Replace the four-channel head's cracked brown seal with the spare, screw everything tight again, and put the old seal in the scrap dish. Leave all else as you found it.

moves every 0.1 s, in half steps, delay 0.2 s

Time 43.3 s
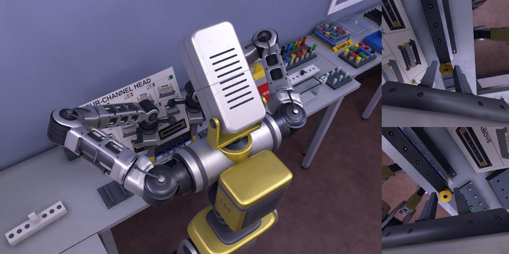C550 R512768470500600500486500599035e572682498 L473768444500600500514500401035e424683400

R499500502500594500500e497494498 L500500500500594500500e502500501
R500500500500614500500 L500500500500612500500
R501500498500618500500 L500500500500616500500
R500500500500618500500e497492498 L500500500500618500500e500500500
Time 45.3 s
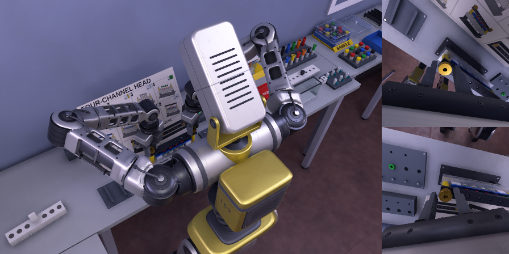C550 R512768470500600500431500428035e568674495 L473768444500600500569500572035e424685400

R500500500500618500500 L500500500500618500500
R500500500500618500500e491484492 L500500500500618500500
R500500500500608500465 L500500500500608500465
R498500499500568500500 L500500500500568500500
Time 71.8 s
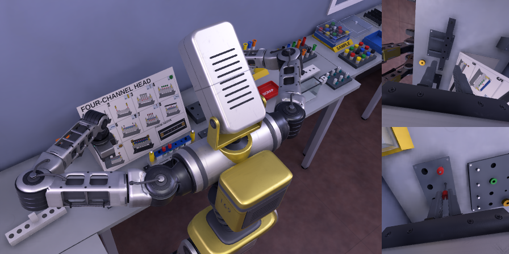C550 R538782531500600500557500418012e597702499 L435760425500600500443500582036e415692357

R500514500
R500504500
hold
hold
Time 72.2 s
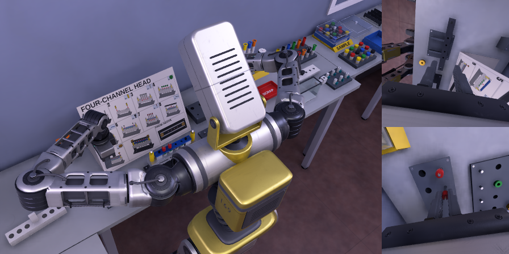C550 R538787531500600500557500418012e596704499 L435760425500600500443500582036e415692357

hold
R500500500500500500515
hold
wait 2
R500498500
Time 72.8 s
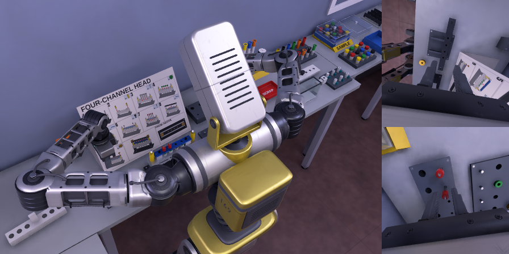C550 R538787531500600500557500418027e596704499 L435760425500600500443500582036e415692357

R500490500
R500476500
R498454499
R497438493
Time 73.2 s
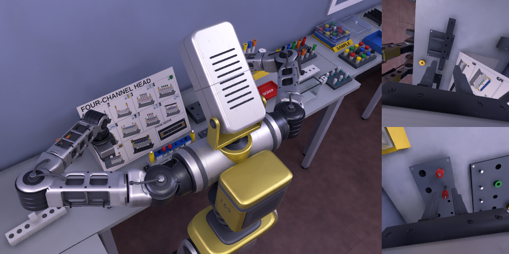C550 R538786531500600500557500418027e596703499 L435760425500600500443500582036e415692357

R487440477
R475452459
R460468437
R451482419e479480503
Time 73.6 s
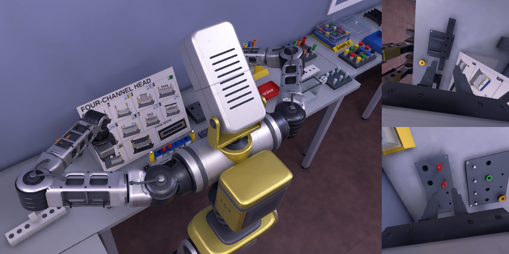C550 R536775529500600500557500418027e598699498 L435760425500600500443500582036e415692357

R448486412e471484504 Le500498500
R447486411e461490505
R447486411
R447486411
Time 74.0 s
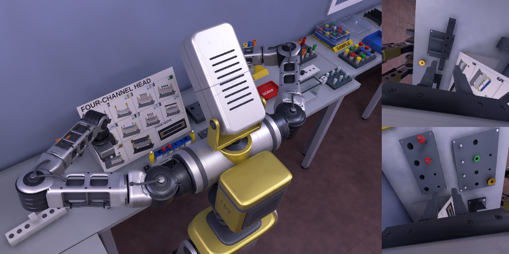C550 R526769512500600500557500418027e594695499 L435760424500600500443500582036e415692357

R445484413
R447486411
R447486411
R445486410
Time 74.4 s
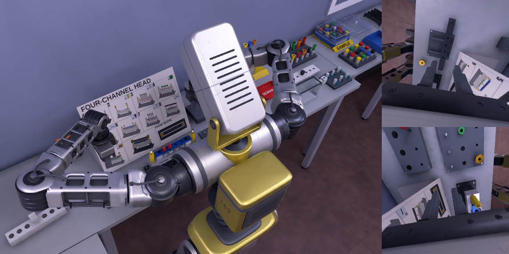C550 R514766493500600500557500418027e583693500 L435760425500600500443500582036e415692357

R447486411
R448486412
R449490418e422488476
R454496425
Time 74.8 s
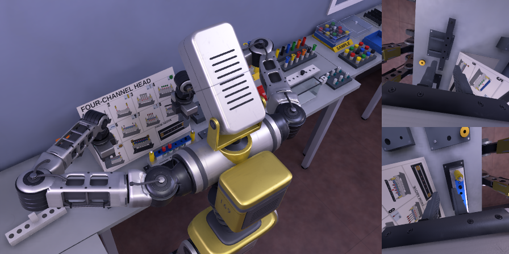C550 R501763473500600500557500418027e567692498 L435760425500600500443500582036e415692357

R466514443
R479534464
R490548483
R496552495
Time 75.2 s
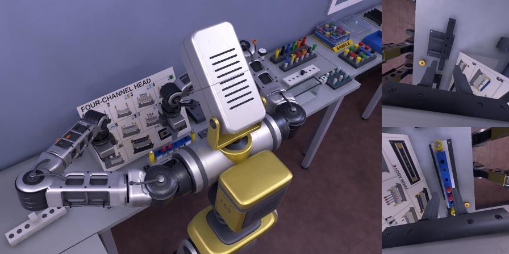C550 R491764456500600500557500418027e550693493 L435760424500600500443500582036e415692357

R500544500
R500530500
R500514500
R500504500
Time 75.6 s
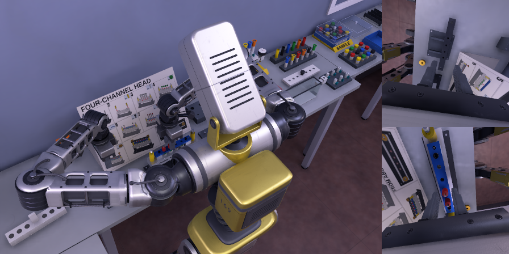C550 R490773455500600500557500418027e548697492 L435760425500600500443500582036e415692357

hold
hold
R500500500500500500473
hold
hold
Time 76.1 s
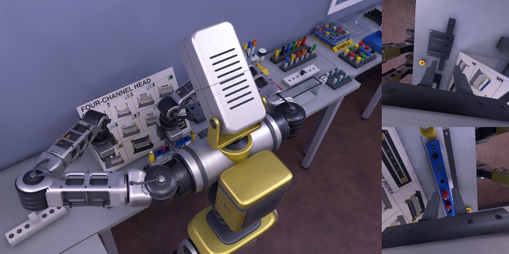C550 R490775455500600500557500418025e548698492 L435760425500600500443500582036e415692357

hold
R500494500
R500484500
R500466500
R500444500
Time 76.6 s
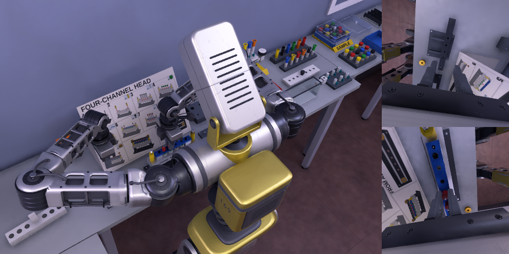C550 R490775455500600500557500418012e548698492 L435760425500600500443500582036e415692357

R500430500
R500418500
R504428505
R509450516
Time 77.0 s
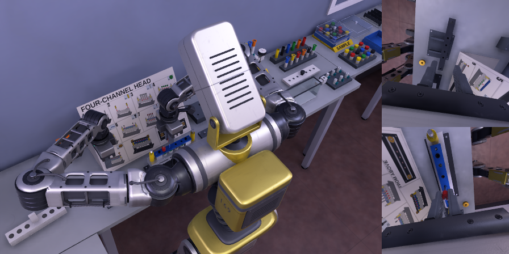C550 R490761455500600500557500418012e550691493 L435760425500600500443500582036e415692357

R518484534
R527506552
R537516571
R543518582
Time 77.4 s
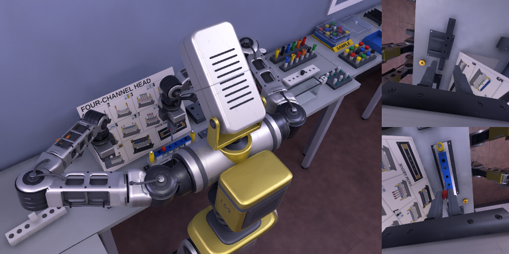C550 R494755462500600500557500418012e557688495 L435760425500600500443500582036e415692357

R546520589e570504518
R546520589
R546518589
R546520589
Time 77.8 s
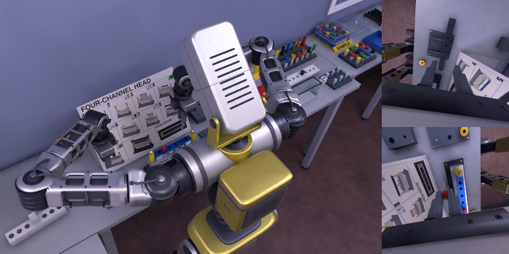C550 R504759481500600500557500418012e572690499 L435760425500600500443500582036e415692357

R546520589
R546518589
R546518589
R546518589
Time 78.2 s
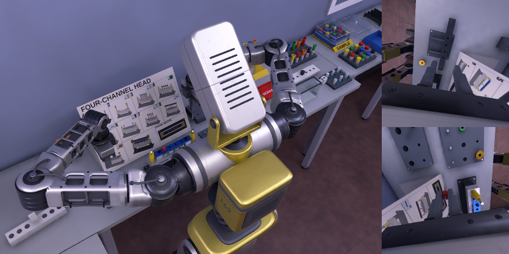C550 R513763498500600499557500418012e582693500 L435760425500600500443500582036e415692357

R544520585
R541524578
R531534562
R519548539
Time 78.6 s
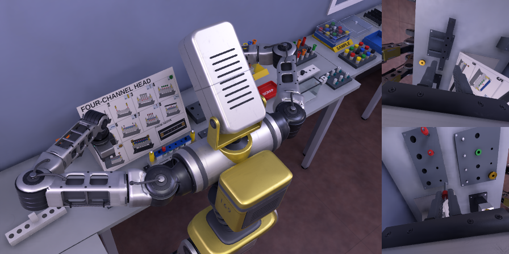C550 R524768517500600499557499418012e591696500 L435760425500600500443500582036e415692357

R509548518e494514501
R504536505
R500518500
R500508500
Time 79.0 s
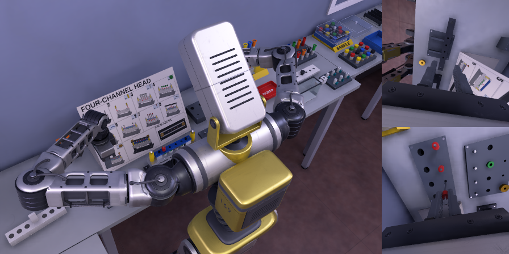C550 R528778525500600500557500418012e592700500 L435760425500600500443500582036e415692357

hold
hold
hold
R501504498
R501510498
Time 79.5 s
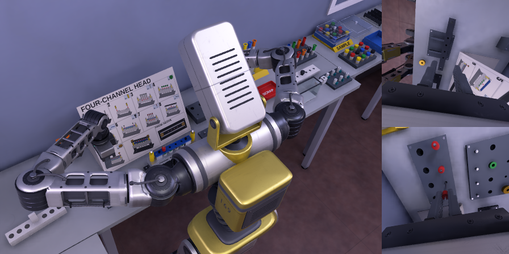C550 R528779525500600500557500418012e591701500 L435760425500600500443500582036e415692357

R501512498
R500510500
R500506500
hold
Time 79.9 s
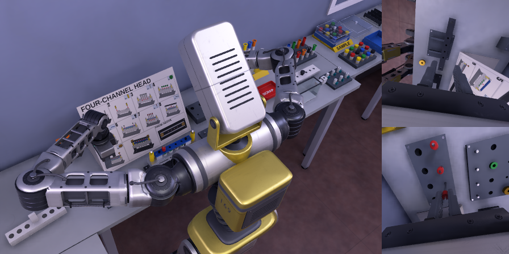C550 R528781524500600500557500418012e591702500 L435760425500600500443500582036e415692357

hold
R500500500
hold
R500502500
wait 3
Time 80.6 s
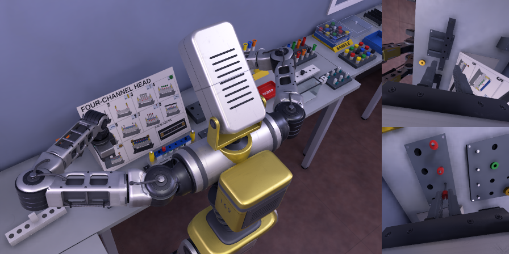C550 R528782524500600500557500418012e591702500 L435760425500600500443500582036e415692357

R500512500
R500522500
R500526500
R500524500
R500516500
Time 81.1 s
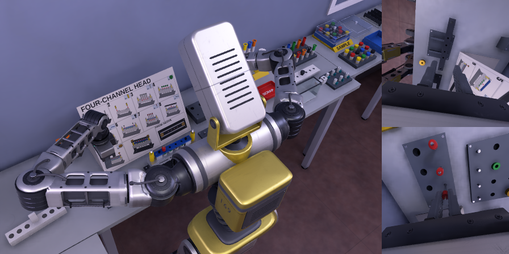C550 R528785524500600500557500418012e590704500 L435760425500600500443500582036e415692357

hold
hold
R500500500502502501515 L491500506
L480498515
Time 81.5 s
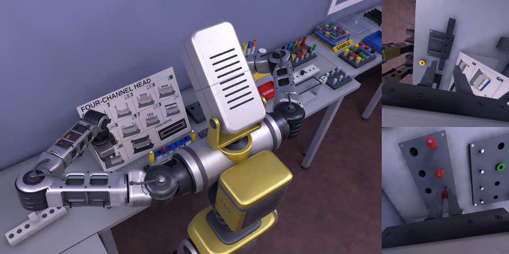C550 R528788524500600500557500418012e590705500 L435760425500600500443500582036e415692357

R500500500500500500500 L461494529
L443492541
L428492553
R500498500 L419492559
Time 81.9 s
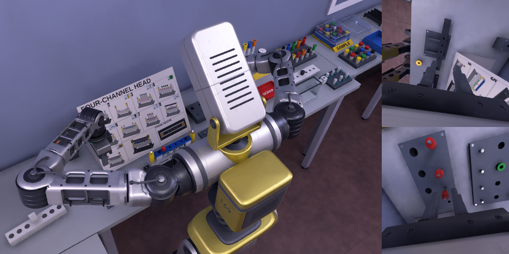C550 R528788524500600500557500418027e590705500 L431760428500600500443500582036e414691359

R500490500 L415490561e501490559
R500476500 L415488561e504490565
R498456499 L414488563e507500568
R496442495 L415490561e512504575
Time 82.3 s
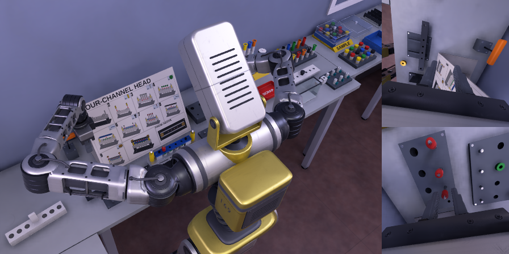C550 R528787524500600500557500418027e590704500 L414758441501600499443501582036e414690370

R491442482 L419490559
R481452463 L423494557
R469468443 L437508547
R457480425 L453526534
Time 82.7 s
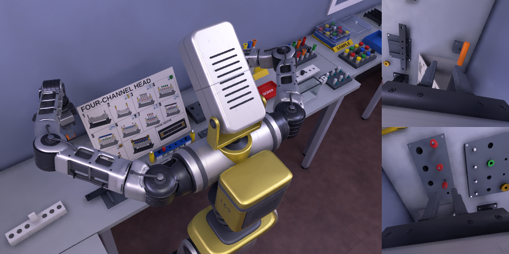C550 R527775523500600500557500418027e592699500 L396755455501600499443501582036e417691387

R450484416 L472546517
R448484412 L487562508
R449486410e447486500 L496554502
R450486413 L499536502
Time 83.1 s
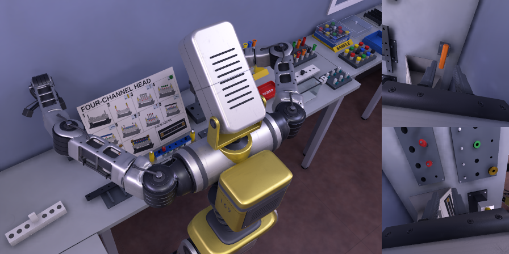C550 R518770507500600501557500418027e587697500 L386760463501600500443501582036e423697402

R450486413 L498516499502500501500
R450486413 L500506500
R451486412
R450486413
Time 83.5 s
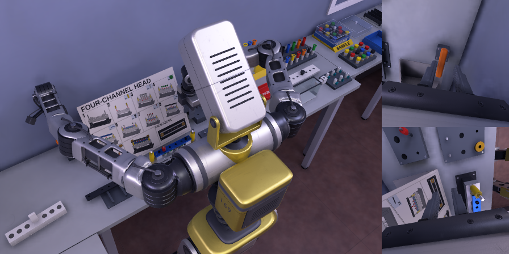C550 R505766486500600501557500418027e572694499 L385769463500600500443500582036e424702404

R450486413
R450484413e422490472
R454488418e431488470
R460496427
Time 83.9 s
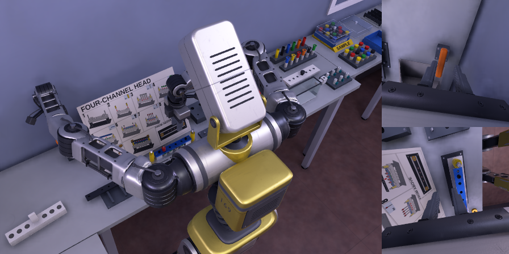C550 R495763469500600501557500418027e559693497 L385769463500600500443500582036e424702404

R468514447
R480534465
R490548483
R498552496
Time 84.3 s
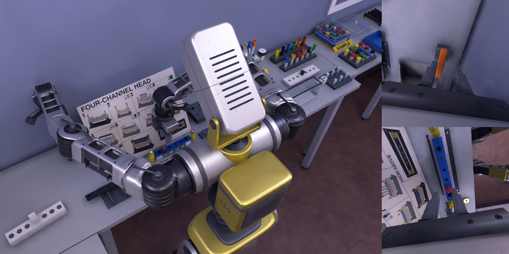C550 R486763453500600501557500418027e545693490 L385769463500600500443500582036e424702403

R500544500
R500530500
R500514500
hold
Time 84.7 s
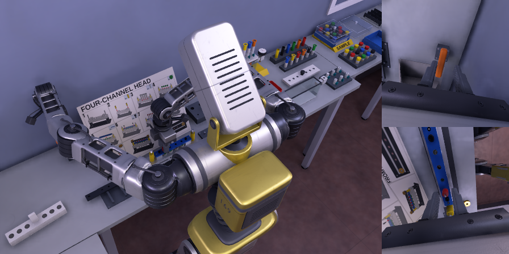C550 R484774451500600500557500418027e542699489 L385769463500600500443500582036e424702403

hold
R500500500
R500500500500500500473 L501500498
L505508496
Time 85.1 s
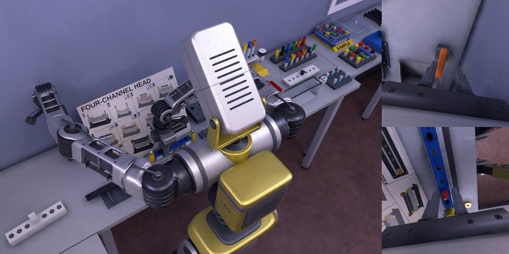C550 R484775451500600500557500418027e542700489 L385769463500600500443500582036e424702403

L511518495e493498488
L512536493e494506494
L508552496
L504562498
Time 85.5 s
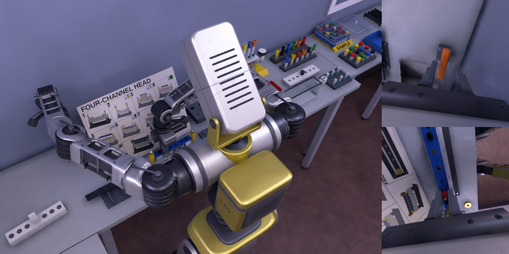C550 R484775451500600500557500418012e542699489 L387773462500600500443500582036e423703401

L503560499
R500490500 L500548500
R500476500 L500532500
R500452500 L500514500
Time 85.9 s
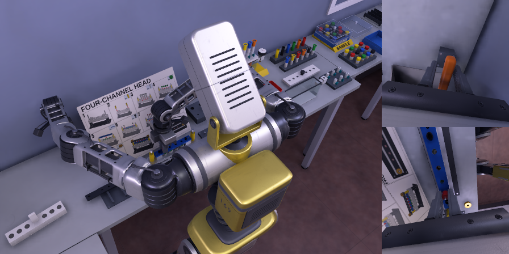C550 R484775451500600500557500418012e542699489 L387786462500600500443500582036e425710404

R500434500
R500428500
R502422501 L500500500
R507440514500498500500
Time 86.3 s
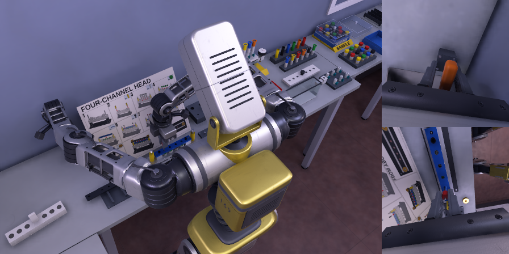C550 R484765451500600500557500418012e543695489 L387788462500600500443500582036e426711404

R516468530500496500500
R526502554498494499500
R535516574499492497500
R543522587501490498500
